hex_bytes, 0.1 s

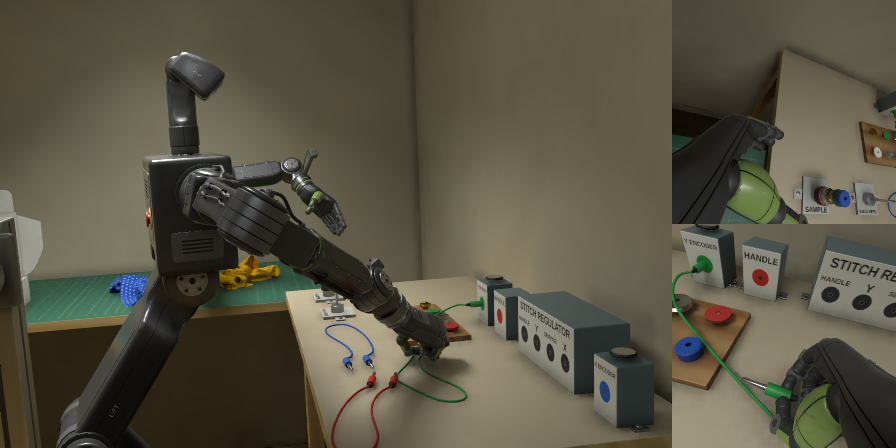R 147 466 1352, -2 89 45, 100 0 5, 0, tips 18 37 106, 18 59 108, 7 44 64, -10 41 57, -22 41 52. L -44 278 2050, 3 51 -86, -83 -47 -30, 96, tips 15 12 123, 21 -106 124, 4 -106 125, -13 -107 122, -28 -104 102. Base. Camera 471, -1 14 99, 100 5 0

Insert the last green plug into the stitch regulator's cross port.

83283275F7E47F9892FF27F47D98277F28328278008037ED8018047F3800800800800800800800800800000800800800800800800800800800800800800800800800800800800
